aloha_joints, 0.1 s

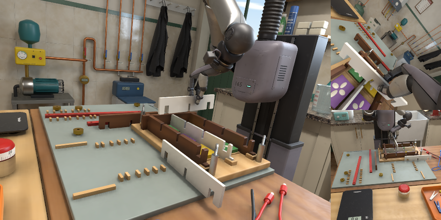R joints 141 -10 52 99 135 89 -16, 377 37 137, 3 -2 -100, 0 -100 2, 7, tips 12 32 104, 18 46 106, 4 57 105, -11 49 102. Torso joints 756. Base. Camera 802 508 261, -55 -80 -25, -83 54 12
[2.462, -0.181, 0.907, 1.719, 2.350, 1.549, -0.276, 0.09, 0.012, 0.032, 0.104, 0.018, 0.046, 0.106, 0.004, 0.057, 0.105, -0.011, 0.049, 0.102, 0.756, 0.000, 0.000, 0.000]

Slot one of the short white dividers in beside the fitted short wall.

[2.406, -0.184, 0.912, 1.720, 2.330, 1.544, -0.218, 0.00, 0.011, 0.037, 0.103, 0.018, 0.042, 0.104, 0.004, 0.057, 0.105, -0.011, 0.048, 0.102, 0.757, 0.000, 0.000, 0.000]
